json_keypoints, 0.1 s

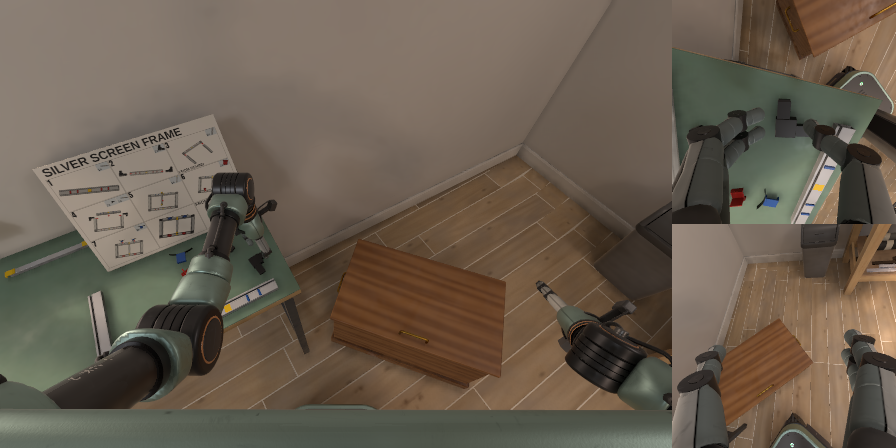R 337 -485 152, 50 -46 -73, -77 -63 -13, 126, tips 0 -75 146, 12 74 147, -12 74 147. L 553 207 53, -2 -3 -100, -76 -65 3, 42, tips 0 30 146, 12 -29 147, -12 -29 147. Base. Head 0 56. Camera 125 -2 801, 56 0 -83, 0 -100 0
{"right": {"points": [277.2, -429.7, 240.5, 393.0, -439.5, 161.6, 280.7, -531.1, 143.3], "thumb": [0.0, -74.9, 145.6], "index": [11.5, 73.7, 146.7], "middle": [-11.5, 73.7, 146.7]}, "left": {"points": [555.2, 210.0, 173.1, 529.5, 186.7, 54.0, 577.0, 226.8, 52.2], "thumb": [0.0, 30.3, 145.7], "index": [11.5, -29.1, 146.6], "middle": [-11.5, -28.9, 146.7]}, "base": [0.0, 0.0, 0.000], "head": [0.002, 0.978]}

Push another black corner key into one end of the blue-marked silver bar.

{"right": {"points": [276.8, -429.6, 240.7, 392.7, -439.5, 161.9, 280.4, -531.1, 143.7], "index": [11.5, 73.6, 146.8], "middle": [-11.5, 73.6, 146.8]}, "left": {"points": [557.7, 210.0, 168.1, 530.3, 187.1, 49.4, 578.0, 226.8, 47.0], "thumb": [0.0, 30.4, 145.7], "index": [11.5, -29.8, 146.6], "middle": [-11.5, -29.5, 146.7]}}
